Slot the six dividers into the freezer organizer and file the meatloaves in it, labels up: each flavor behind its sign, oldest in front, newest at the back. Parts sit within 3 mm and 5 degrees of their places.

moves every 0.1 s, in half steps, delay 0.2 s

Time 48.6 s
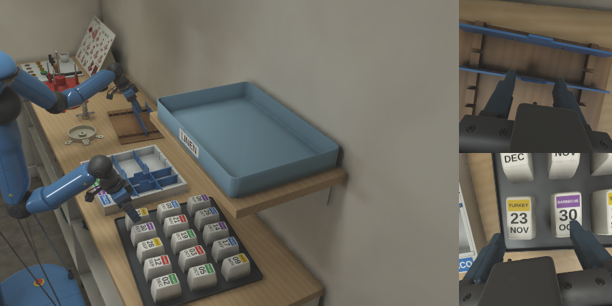C533 R433761554534592520550500413094e344748543 L406764752540590517539500408055e331725682

L500532500
L500538500
L500534500
L500522500
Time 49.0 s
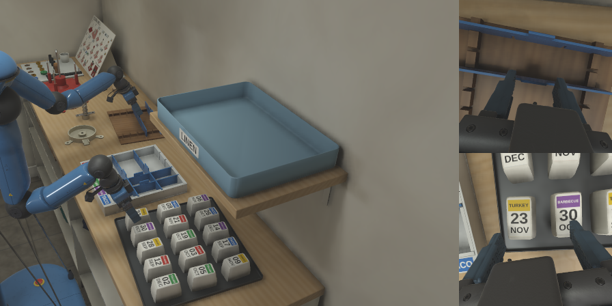C533 R433761554534592520550500413094e344748543 L406769752540590517539500408055e331726682

hold
hold
L500498500500500500492
hold
hold
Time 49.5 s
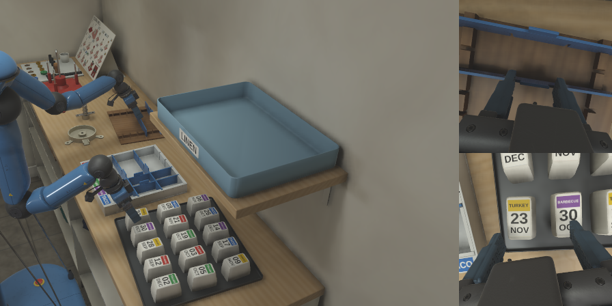C533 R433761554534592520550500413094e344748543 L406773752540590517539500408055e331726681

L500498500500500500492
hold
L498500499500500500492
L498500499
